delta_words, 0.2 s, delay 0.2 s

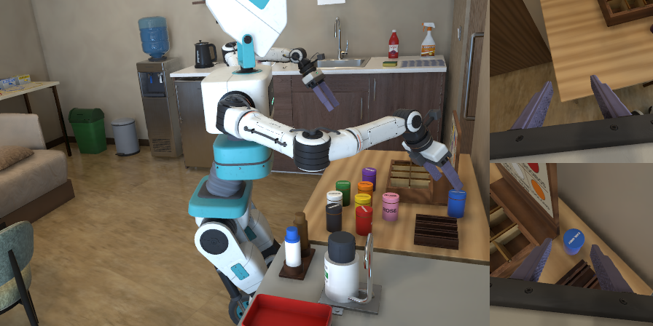R 547 539 1174, 57 80 21, 34 1 -94, 72. L 338 448 1816, 51 82 -26, -46 0 -89, 70. Base. Camera 1459, -3 35 94, 100 8 0

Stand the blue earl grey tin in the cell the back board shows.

R right 5 down 10 near 7 tipnear 1 ccw 2 L right 0 B500500500
